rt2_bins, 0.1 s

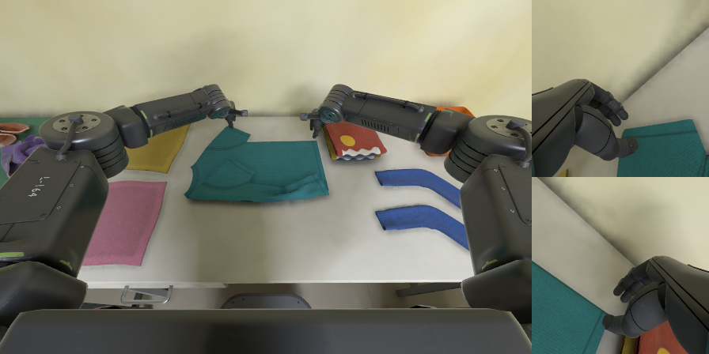R 660 -169 837, -1 0 -100, 100 -2 -1, 26, tips 13 20 104, 17 60 105, 3 59 105, -11 57 102, -23 59 92. L 718 123 831, 12 0 -99, -99 2 -12, 25, tips 13 -20 104, 18 -58 105, 4 -58 105, -10 -58 102, -23 -59 92. Base. Head 0 54. Camera 128 0 1310, 58 0 -81, 0 -100 0

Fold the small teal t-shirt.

0 127 129 125 128 128 128 189 128 128 128 128 128 128 128 128 128 128 128 128 128 128 128 131 131 126 128 132 129 194 127 133 130 128 125 129 128 127 129 128 128 128 128 128 128 128 128 128 128 128
